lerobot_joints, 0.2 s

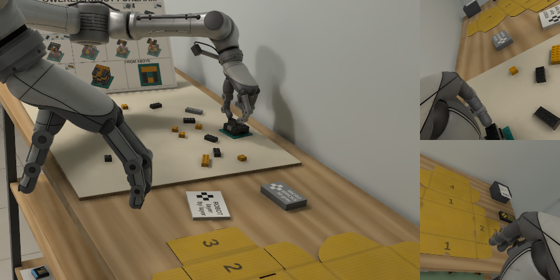R joints 60 110 -47 117 -86 61 -148, 492 -400 280, 0 0 -100, 100 0 0, 104, tips 9 -10 133, 25 112 135, 7 113 135, -11 113 131. L joints 45 61 -31 74 97 -70 -40, 703 440 50, -4 -6 -100, -63 77 -2, 14, tips 16 -30 122, 18 -70 124, 7 -49 68, -12 -47 60. Torso joints 670. Base. Camera 619 -997 598, 2 92 -39, 100 2 8
{"right_j1.pos": 60.0, "right_j2.pos": 110.1, "right_j3.pos": -47.2, "right_j4.pos": 117.5, "right_j5.pos": -86.0, "right_j6.pos": 60.5, "right_j7.pos": -147.9, "right_grip.pos": 100, "right_thumb_x.pos": 8.8, "right_thumb_y.pos": -10.0, "right_thumb_z.pos": 133.1, "right_index_x.pos": 24.9, "right_index_y.pos": 112.2, "right_index_z.pos": 134.9, "right_middle_x.pos": 6.5, "right_middle_y.pos": 112.7, "right_middle_z.pos": 135.3, "right_ring_x.pos": -11.4, "right_ring_y.pos": 113.1, "right_ring_z.pos": 131.3, "left_j1.pos": 45.3, "left_j2.pos": 61.3, "left_j3.pos": -31.3, "left_j4.pos": 74.1, "left_j5.pos": 97.4, "left_j6.pos": -70.1, "left_j7.pos": -39.6, "left_grip.pos": 13, "left_thumb_x.pos": 16.2, "left_thumb_y.pos": -29.5, "left_thumb_z.pos": 122.3, "left_index_x.pos": 18.0, "left_index_y.pos": -70.4, "left_index_z.pos": 123.6, "left_middle_x.pos": 6.6, "left_middle_y.pos": -48.9, "left_middle_z.pos": 67.6, "left_ring_x.pos": -11.6, "left_ring_y.pos": -47.1, "left_ring_z.pos": 60.0, "t1.pos": 669.6, "forward.pos": 0.0, "left.pos": 0.0, "turn_left.pos": 0.0}

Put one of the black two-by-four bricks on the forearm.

{"right_j1.pos": 60.0, "right_j2.pos": 110.0, "right_j3.pos": -47.2, "right_j4.pos": 117.4, "right_j5.pos": -86.0, "right_j6.pos": 60.6, "right_j7.pos": -147.9, "right_grip.pos": 100, "right_thumb_x.pos": 8.8, "right_thumb_y.pos": -9.9, "right_thumb_z.pos": 133.1, "right_index_x.pos": 24.9, "right_index_y.pos": 112.2, "right_index_z.pos": 134.9, "right_middle_x.pos": 6.5, "right_middle_y.pos": 112.7, "right_middle_z.pos": 135.4, "right_ring_x.pos": -11.4, "right_ring_y.pos": 113.0, "right_ring_z.pos": 131.4, "left_j1.pos": 45.5, "left_j2.pos": 61.1, "left_j3.pos": -31.5, "left_j4.pos": 73.7, "left_j5.pos": 97.4, "left_j6.pos": -70.3, "left_j7.pos": -39.2, "left_grip.pos": 0, "left_thumb_x.pos": 17.2, "left_thumb_y.pos": -36.9, "left_thumb_z.pos": 120.2, "left_index_x.pos": 19.2, "left_index_y.pos": -62.4, "left_index_z.pos": 120.6, "left_middle_x.pos": 6.6, "left_middle_y.pos": -48.5, "left_middle_z.pos": 67.7, "left_ring_x.pos": -11.6, "left_ring_y.pos": -47.2, "left_ring_z.pos": 60.0, "t1.pos": 669.5, "forward.pos": 0.0, "left.pos": 0.0, "turn_left.pos": 0.0}
